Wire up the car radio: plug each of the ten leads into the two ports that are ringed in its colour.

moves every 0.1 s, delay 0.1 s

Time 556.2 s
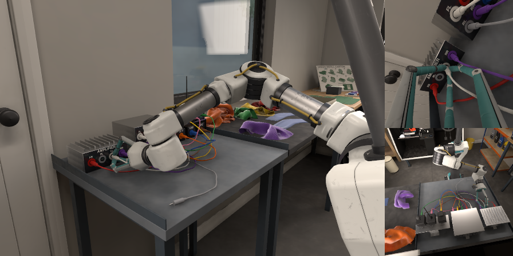C515 R435583458432531566522595479003t500487695i503504699m497506699e549518456

R492500509t500525491e497502498
hold
R493499500t500522492i465485480m527477481
hold
Rt500491505i504507504m492496504
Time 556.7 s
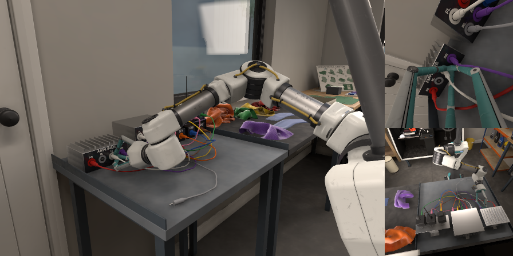C515 R435583461432531567522595479001t500490695i501496696m505506696e549517456

Rt500494505m495494504
R493500500i513512503m484504503
R496501499t500491504i516513501m486502499
R499502497t500488505i516512501m487501499
R500502493t500486505i511507500m492500500
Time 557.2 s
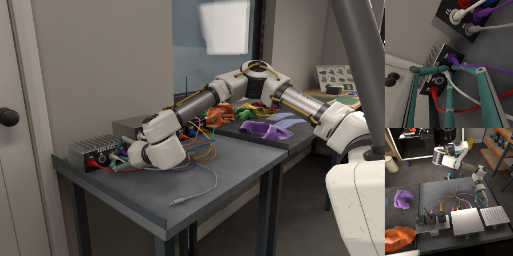C515 R435583460432531567522595479018t500489697i517511699m487509699e549517456

R500500491t500487504m497500500
R499499491t500489503i502501500
Rt500491503i496497500
Ri494495500
Rt500497501i494496500
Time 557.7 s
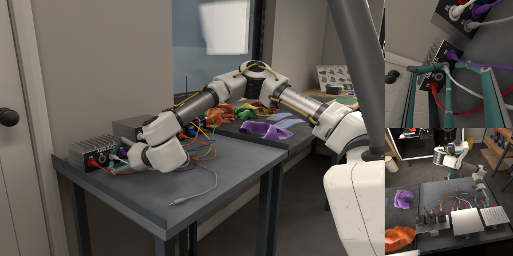C515 R436583458432531567522595479029t500479701i520512700m484508699e548517455

Rt500498500
R500497498t500499500i498499500
R509492491
R519485482t500500499m500501501
R531477472t500503499e510481497
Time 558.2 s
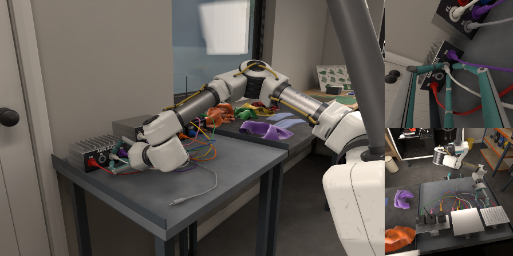C515 R437582456432531566522595479025t500478701i515509699m484508699e549516456

R538472467t500504499m501500500
R540472466499497499500t500504499
R538475469498493498500e526478507
R534480475496488495500e536480515
R530485480495484493500
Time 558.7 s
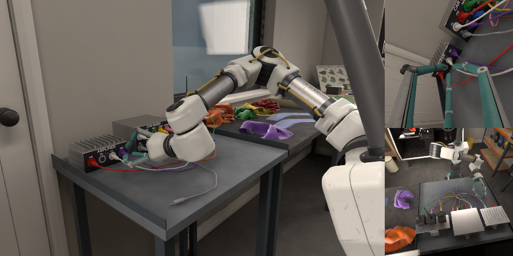C515 R452571443429533562525594479022t500483699i515509699m485509700e556506456

R527488483495481492500
R526491483495480492500
R526492482496479492500e553498527
R526493481496479492500
R526494482496479491500
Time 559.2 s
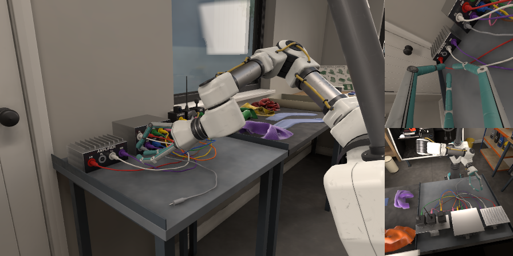C515 R465568433419546535543589483022t500483699i515509699m485509700e581501468

R526496482497480491500
R525496483497480491500
R525497481498479491500e540517519
R524498482498479491500e536525521
R524500482499479490500e530527520
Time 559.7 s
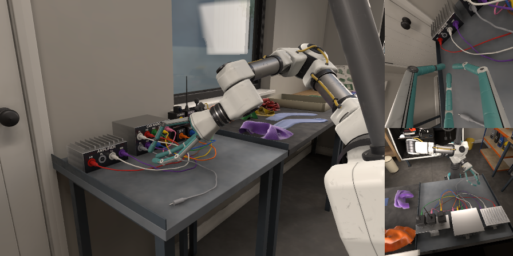C515 R475567425419557511557582493022t500483699i515509699m485509700e597504474

R523502482500479490500e524526517
R523502482500479491500e521522513
R523504481501479491500
R523505482501479491500
R523507482502479491500
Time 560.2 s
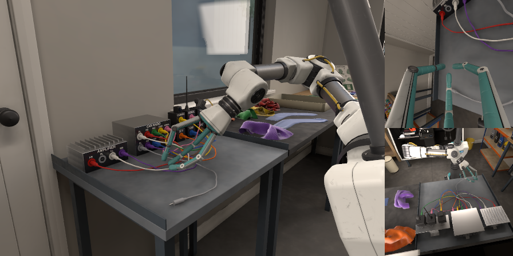C515 R486569416428568487567573512022t500483699i515509699m485509700e607512480

R522508482503479491500
R521509482503479491500
R519509482504479492500
R517512484504481492500
R515512486503483494500
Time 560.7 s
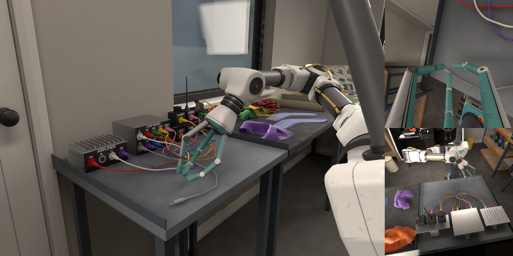C515 R497575407446579469568562539022t500483699i515509699m485509700e606521484

R511508490502489496500
hold
hold
hold
hold
R491502491e488496497
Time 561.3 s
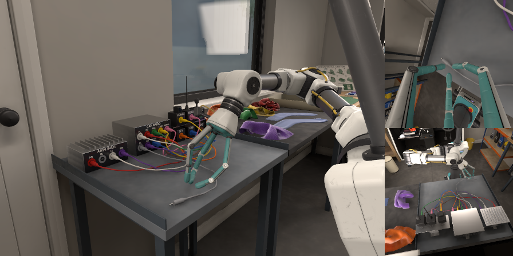C515 R500577405452581466566559547022t500483699i515509699m485509700e605523484

R482506483
R478511479
R481514482501501500500
R489515488
R495515494
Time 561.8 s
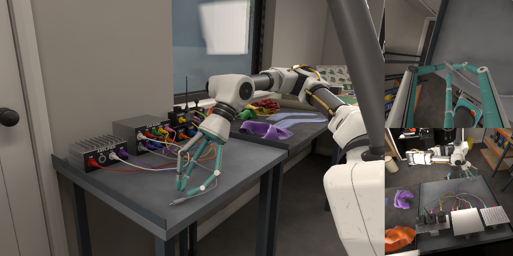C515 R494581400452581466566559547022t500483699i515509699m485509700e596520482

R499514498
R500511499
R501508499
R501506498
Rm499502501
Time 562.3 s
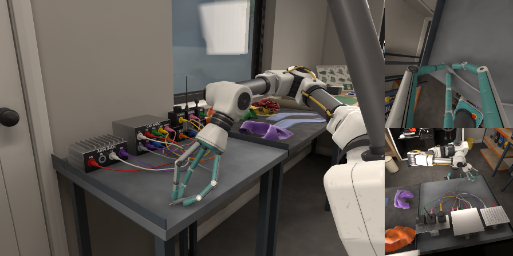C515 R493586398452581467566559546020t500483699i515506699m486506699e593522482

Rt500502500i498502501m501502501
Rt500505500i496501501m503501501
hold
Rt500501500i496501501m503501501
Rt500499500i501504501m503501501
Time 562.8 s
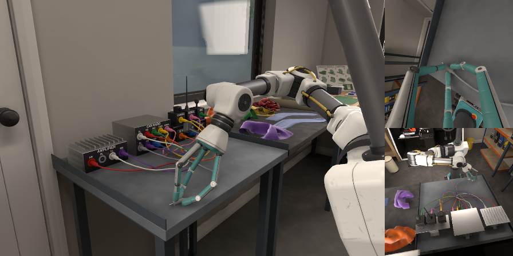C515 R493586398452581467566559546013t500485700i512503699m489504698e593522482

Rt500503499i498502500m502502500
Rt500505499i497502500
hold
Rt500504499m502502500
Rt500503499
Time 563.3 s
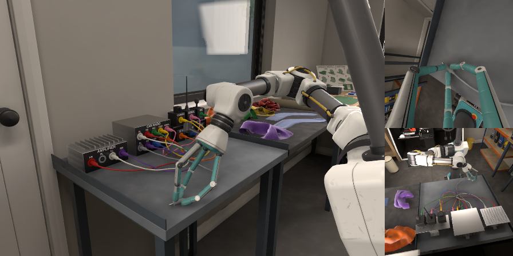C515 R493586398451581467566559546012t500486700i511503699m489503699e593522482

Rm502501500
R500503499500500499500
hold
R499502498
R494502496500499499500
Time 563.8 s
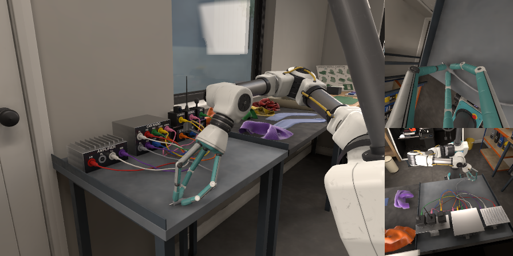C515 R493586398452581466567559546012t500486699i511503699m489503699e593522482

R488501492500498499500
R479502488500497500500e478500494
R474502484501496500500e472499492
R471502483501496500500i498500500
R472502483500496500500
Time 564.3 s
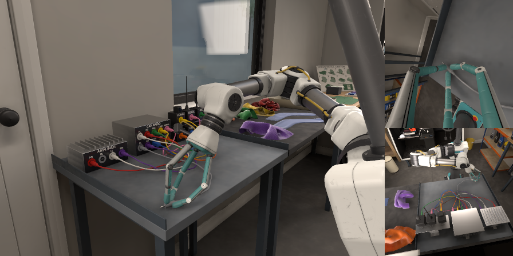C515 R486586395453581465565559548011t500487699i511504699m489504699e587521480

R477502487
R483502490500498500500
R490502493
hold
hold
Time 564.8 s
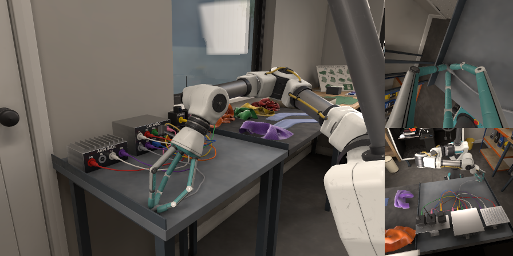C515 R478586391454581463563559550011t500487699i511504699m489504699e577522477

hold
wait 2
R500482500501497499500
R499464500501495498500m504501499
R492458495502491498500i497501499m503500499
R486469488503488498500
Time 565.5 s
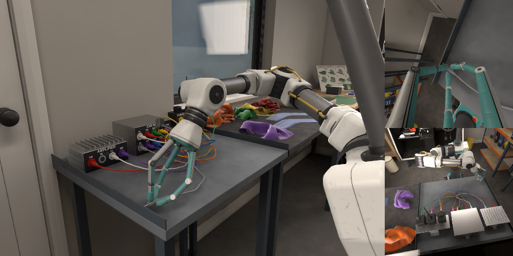C515 R478580391457582462562558553011t500488699i511504699m489505699e576521477

R483495486503488498500i497500499e474504489
R485514487502491498500
R492517491501495499500
hold
hold
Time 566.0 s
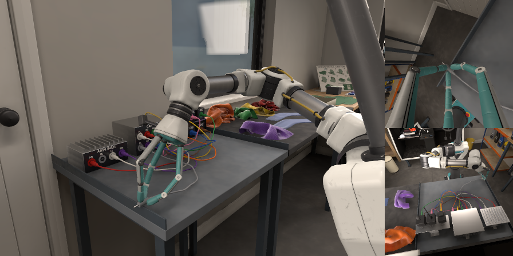C515 R473579386464584459556554563011t500489698i511505699m489505699e567522472

hold
R500502499
R500502499499500500500m502500500
R502505501494500505500i499500500m501500500
R504508503489500510500t500499500i501500500m499500500
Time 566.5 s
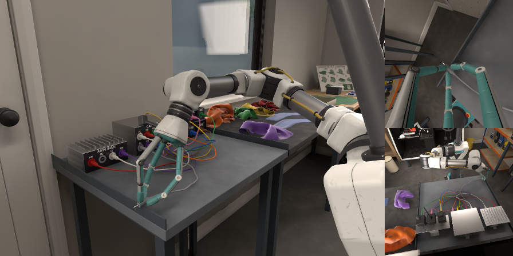C515 R473579386464583458555555563011t500488699i511505699m489505699e567522473

R506511505485500513500t500499500i501501500m499501500
R506511505483500515500t500499500i502502500m498502500
R505511504482500515500
R504510503483500514500
R503508501489500510500
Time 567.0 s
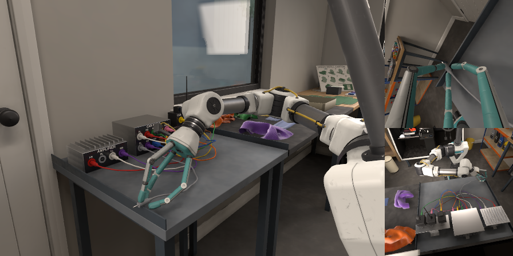C515 R474581387449563441541578547019t500482700i513506699m487506699e579539483

Rt500505498
Rt500507498
Rt500503499i498500500m502500500
Rt500501500i496499500m504499500
Rt500501500
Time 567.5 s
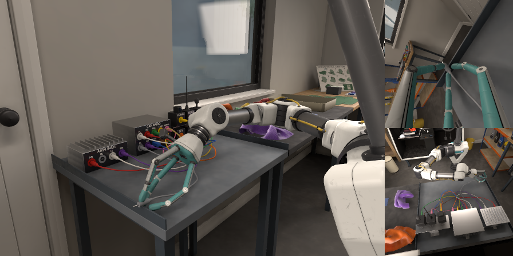C515 R474582387445555437536584541018t500480700i512507699m488506699e584549486

Rt500501500i496498501m504498501
Ri496498500m504498500
Ri496498500m504498500
Ri495497500m505497500
Ri496497500
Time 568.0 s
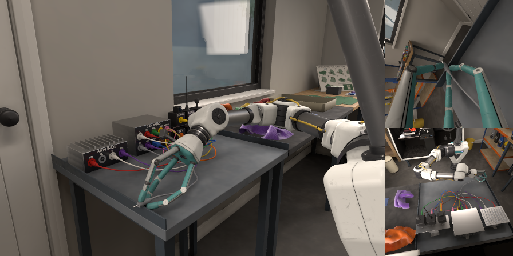C515 R474582387445555437536584541011t500479700i507504700m494504699e584549486

Rt500503499i499499499m501499499
Rt500508498i494497497m506497497
Rt500510497i491496496m508496496
R501500499498501501500
R501500500497501502500
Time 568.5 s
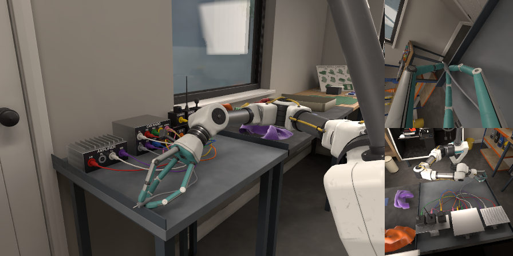C515 R474582387445555437536584541008t500479700i505503699m495502699e584549486

R501497500496500503500t500508498
R501493500496500503500
R501493499
R501495499499500502500
hold
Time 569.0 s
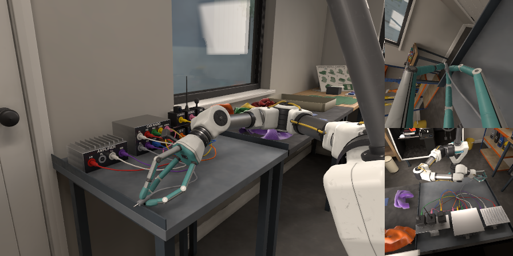C515 R474580387443549434533587537007t500482699i505503699m495502699e587553487

Ri492495496
hold
R500498499500501500500t500507498i490494495m510495496
R498493502501508499500t500510497i487492494m513493494e505479500
R496486506502515498500t500508498i489493495m511494495
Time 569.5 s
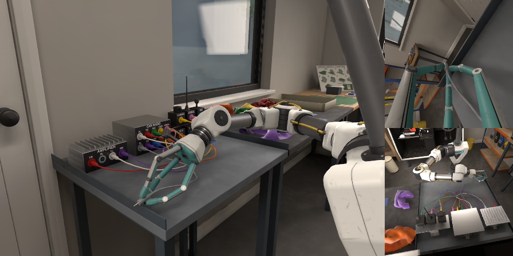C515 R474580387442549435533587536006t500482699i504503699m495502699e587554487

R493479510503521497500t500509498i488493495m512494495
R490476515502523497500t500510497i486492493m514493494
R486476520502523497500t500511497i484491493m515492493
R484477523502523497500t500512496i483491492m516491492
R483479525502523498500
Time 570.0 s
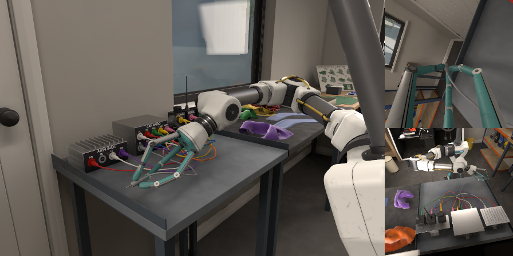C515 R468571397426553459547585526005t500482699i504503699m495502699e590525483

R482481526501524499500e498456481
R481483528500524500500e496462481
R480486529500524500500
R479489529500524501500
R479493529500524502500
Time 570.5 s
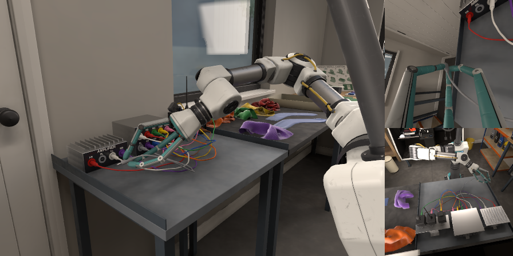C515 R460565410417554484553584510005t500483699i504503699m495502699e589511476

R477497530500524504500
R477500530501524505500i485491493e476493487
R477503529501524506500e472497487
R478506527502523507500e469499486
R481507523502520506500
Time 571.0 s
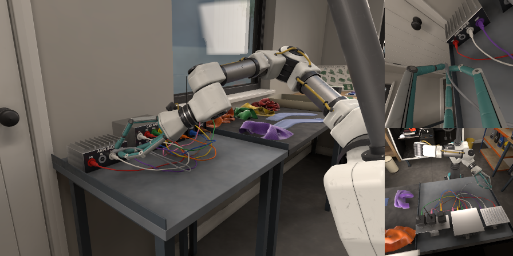C515 R450564425414548514548588492005t500483699i504503699m496502699e580506470

R485508517502516506500
R489508513502513505500
R490509512502512504500
R490510511502512504500
R489511510502512504500
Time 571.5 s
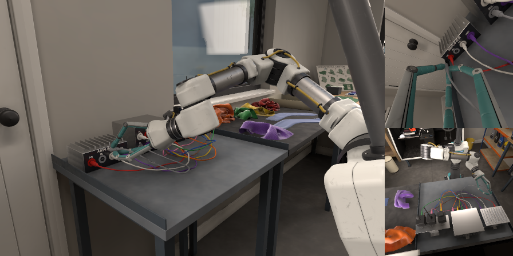C515 R443568435416541536537591484005t500483699i504503699m496502699e567508465

R489513510503512505500e473509488
R490514510503512505500
R491513508503511505500
R492513506503511504500
R492514505503512504500t500511497i484491492
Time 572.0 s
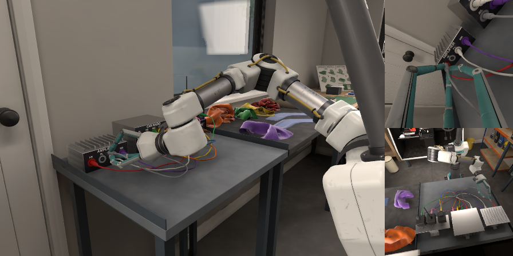C515 R440573440421534550529594482005t500483699i504503699m496502699e557511460

R492516505503512504500
R491519506503510503500
R491520506502507502500
R493515504501504501500i485491493
Rt500513496i484491493
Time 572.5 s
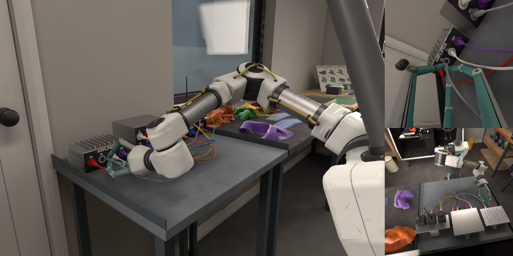C515 R436581444427528563522596482005t500482699i504503698m496502699e547518454

hold
hold
R498500501501498501500
R495501502502496501500e503501504
R493500504e501502502
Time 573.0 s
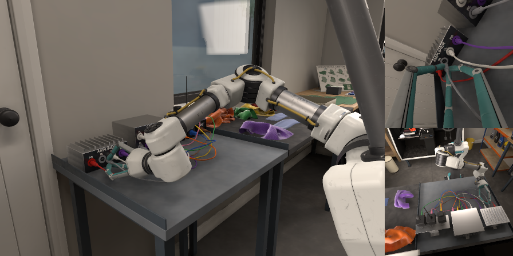C515 R435582445427527563521596482005t500483699i504503699m496502699e545520454

R493499505501498501500e501502502
R493499504
R494499504
R495499503
R496499503
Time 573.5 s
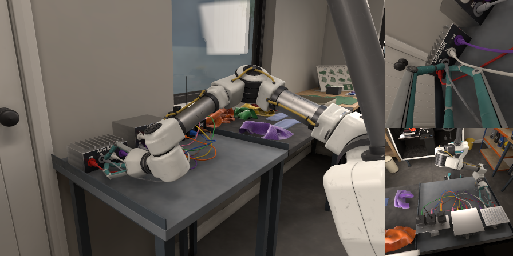C515 R432583447425526561521597484005t500483699i504503699m496502699e546520454

R496500503
R497500503
R497500503
hold
hold
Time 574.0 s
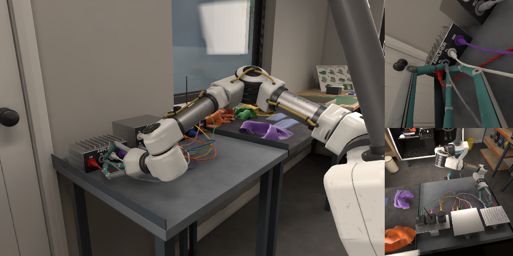C515 R431583448425526561521597484005t500483699i504503699m496502699e546520455

hold
R497499504
R495500506
hold
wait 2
R496499505t500520493i475484487m525485487
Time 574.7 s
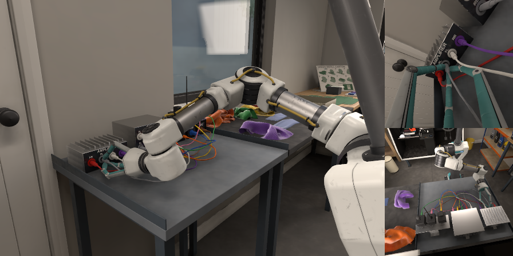C515 R430583449425526561521597484005t500484698i504504699m496503699e546521455

R495499506t500527489i467479480m534480480
R494499507t500527489i466479479m534480479
R494499508m534479479
R493499509
R493499510
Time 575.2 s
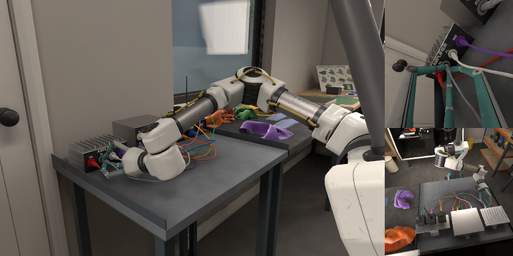C515 R430583450425526561521597484004t500487696i503505699m496504699e546521455

hold
R494500509
hold
hold
R498500502
R500500499
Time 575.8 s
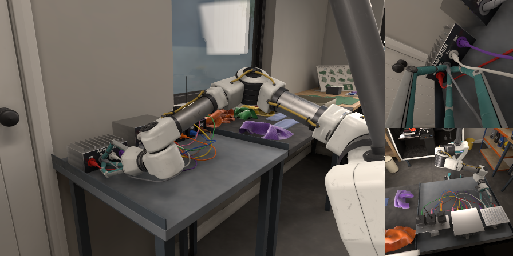C515 R429583451425526560521597484004t500487696i503506699m496504699e546522456

R502500498
R502500497
hold
hold
R501499499
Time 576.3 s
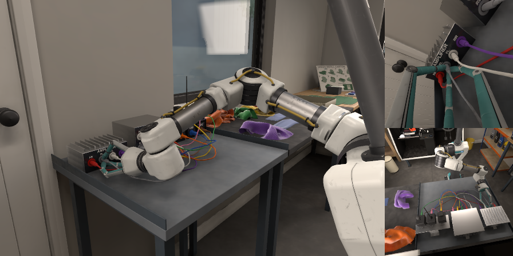C515 R429583450425526561520597484003t500486697i503505699m496503699e546522455

R501498500t500518494i477483486m524485486
Rt500507500i496495496m505496496
Rt500498502i510503500m491504500
Rt500498503i511503501m489505501
Rt500498502i511503502m488505502
